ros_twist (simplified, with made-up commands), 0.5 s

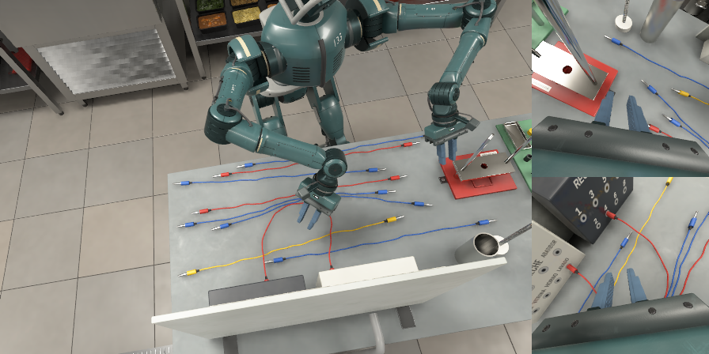R 547 -249 122, 29 -50 -82, -87 -50 0, 24. L 543 228 122, 57 0 -82, 0 -100 0, 24. Base. Camera 862 -433 1125, -44 12 -89, 40 92 -7

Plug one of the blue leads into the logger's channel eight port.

right_twist: {linear: {x: 0.037, y: -0.077, z: -0.046}, angular: {x: 0.00, y: -0.01, z: -0.64}}
right_gripper: {position: 0.024}
left_twist: {linear: {x: 0.000, y: 0.000, z: 0.000}, angular: {x: 0.00, y: 0.00, z: 0.00}}
left_gripper: {position: 0.024}
cmd_vel: {linear: {x: 0.000, y: 0.000}, angular: {z: 0.000}}
